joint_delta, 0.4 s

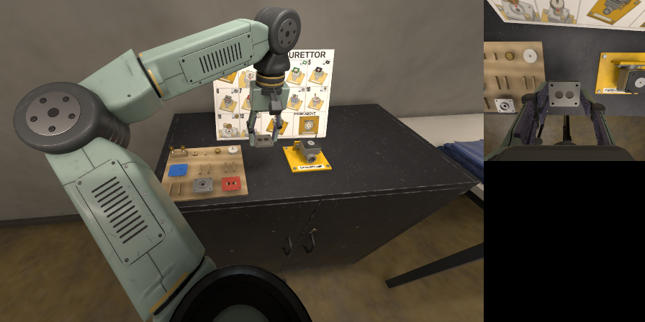R joints -51 116 70 105 59 101 113, 643 -69 115, -1 1 -100, 8 -100 -1, 54. Torso joints 590. Camera 238 -1 422, 71 -1 -71, -2 -100 0

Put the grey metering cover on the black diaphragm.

R670509528406518516426497
